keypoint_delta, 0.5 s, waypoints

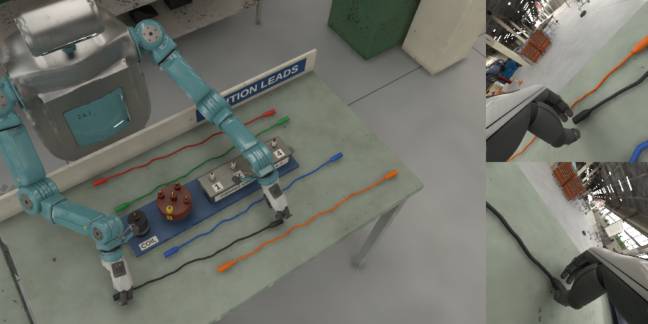R -335 1364 413, -19 97 -17, 45 -6 -89, 24, tips 15 27 124, 21 67 126, 4 66 125. L 125 1330 669, 5 99 10, -61 -5 79, 25, tips 15 -27 125, 21 -67 125, 4 -67 125. Base. Camera 1390, 1 84 54, 100 -2 0

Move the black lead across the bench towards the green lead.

R502514500511499480490502523t500507500i500491500m500492500 L483535484558498482534489494t500494500i500505500m500505500 B500500500
